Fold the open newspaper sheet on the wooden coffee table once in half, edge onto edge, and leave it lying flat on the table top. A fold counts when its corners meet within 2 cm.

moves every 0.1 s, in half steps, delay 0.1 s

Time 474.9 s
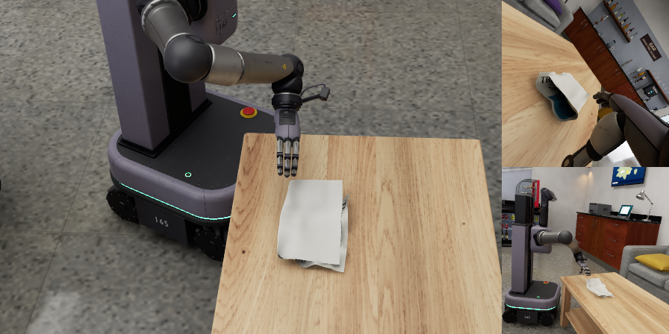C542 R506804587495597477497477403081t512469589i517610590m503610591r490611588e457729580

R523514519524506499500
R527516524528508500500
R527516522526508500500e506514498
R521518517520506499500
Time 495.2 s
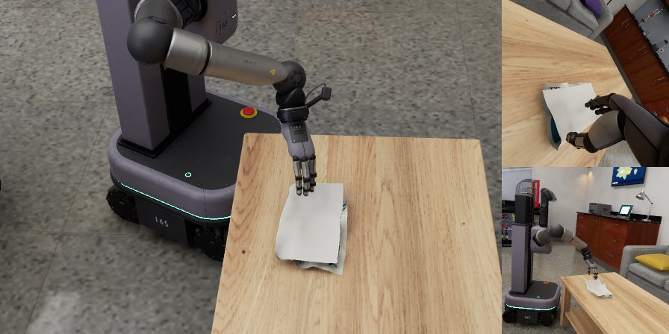C542 R511798573494600505522506403062t515517605i518587604m503595605r489594601e441719581

R503496512488524501500
R503494514484532503500
R505496516482538503500
R505496518480540503500
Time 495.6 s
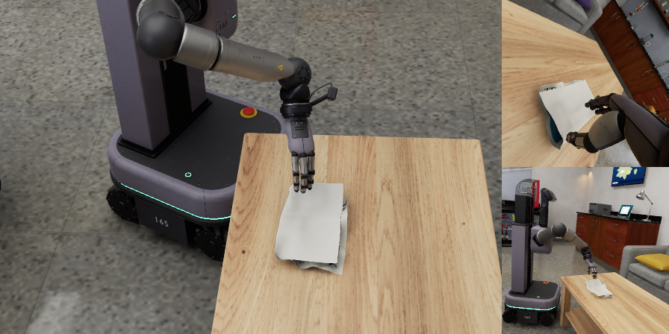C542 R511797575493600499508499400062t515517605i518587604m503595605r489594601e448716582

R507498516478540503500
R507500516478540505500e571500518
R507500516478540505500
R507502514480542503500
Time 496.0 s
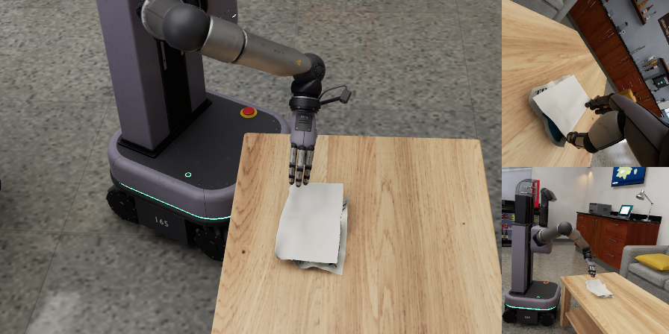C542 R512797577489599488485487402062t515517605i518587604m503595605r489594601e460716586

R509504515480542503500
R509506513480542503500
R509508513478542505500
R509508511478540505500
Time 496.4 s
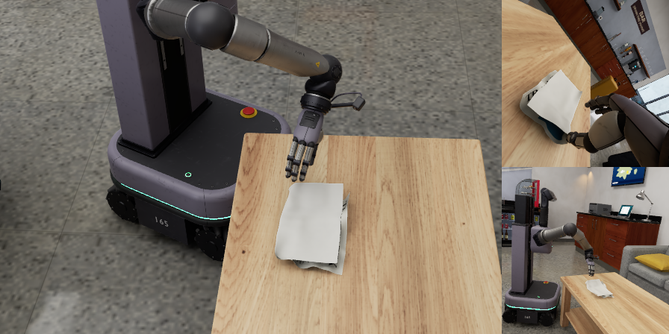C542 R513798578484597480462475411062t515517605i518587604m503595605r489594601e471718590

R509508511478540503500e566514540
R509510511480540503500e565510546
R510512509480542503500e567510552
R510512509478542503500e565516552
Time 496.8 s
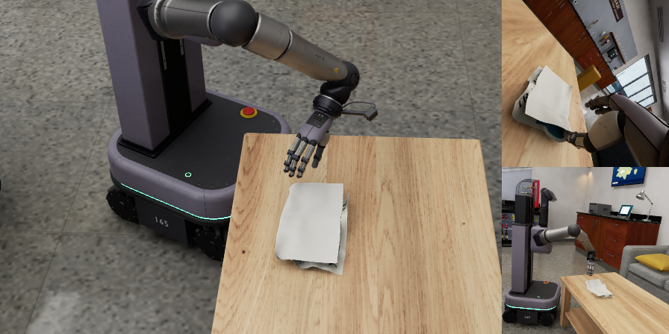C542 R515800580476593473444465425062t515517605i518587604m503595605r489594601e482720597

R510514507478542503500e561522552
R510514509478540503500e555530547
R510516507480540503500e553536547
R508518506480540503500e549542545
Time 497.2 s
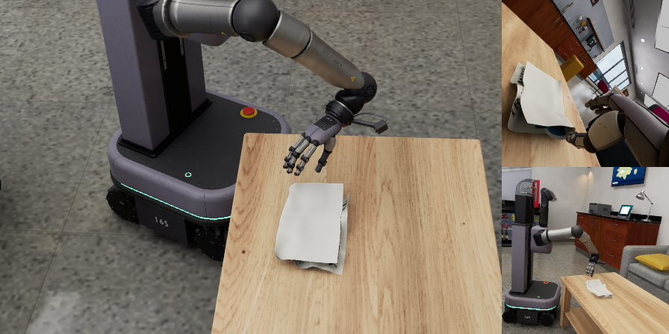C542 R516803580468589469429455445062t515517605i518587604m503595605r489594601e491724605

R508518504478540503500e545546545
R508520504478540503500e540554540
R506520504480538503500e534554538
R506520504482534503500e528556534
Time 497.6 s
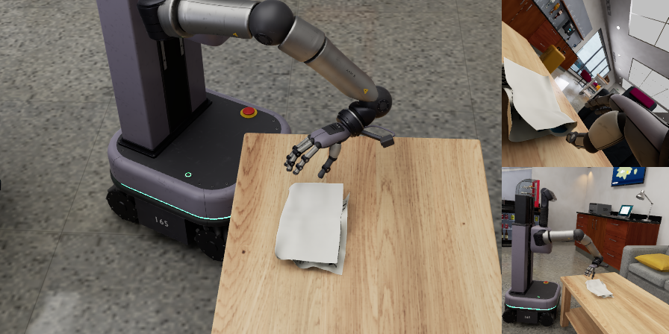C542 R517806581459585467420449469062t515517605i518587604m503595605r489594601e498732612

R504522502488526501500e522550527
R504524502492516502500
R502518502
hold
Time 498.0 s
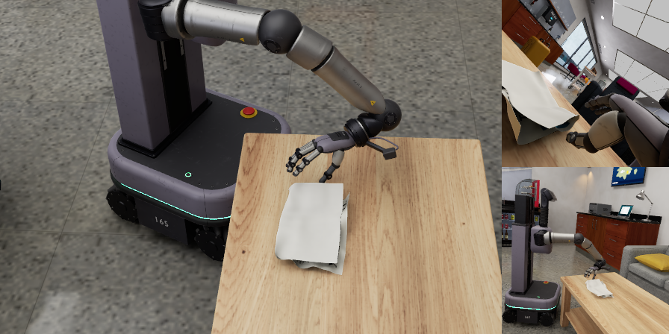C542 R517810581454582467418446481062t515517605i518587604m503595605r489594601e501740615

hold
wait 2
R496500494498496502500
R493500488498492504500e503494510
R489500479498492504500
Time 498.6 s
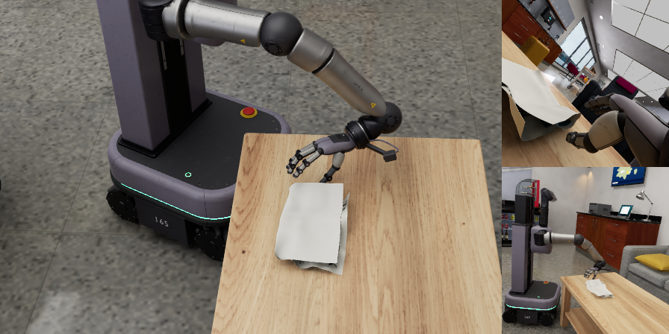C542 R517811580454582466419445480062t515517605i518587604m503595605r489594601e501740616

R490500473
R492502469
R494504470e500510498
R495508476e502512504
